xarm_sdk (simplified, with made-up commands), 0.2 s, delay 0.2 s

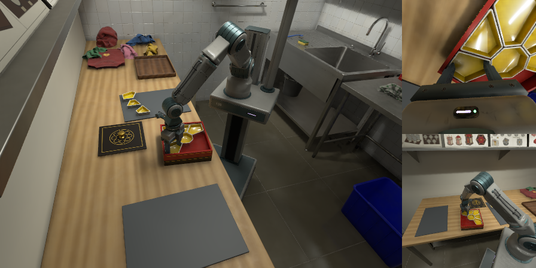R 582 -123 64, 0 0 -100, -99 14 0, 68. Base. Camera 1237 287 802, -71 -30 -64, -44 90 6
arm.set_servo_cartesian([582.1, -123.4, 64.1, 179.8, 0.1, -97.8])
arm.set_gripper_position(529)
base.move(0.0, 0.0, 0.0)

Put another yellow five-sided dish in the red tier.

arm.set_servo_cartesian([582.1, -123.0, 60.7, 179.9, 0.1, -97.8])
arm.set_gripper_position(452)
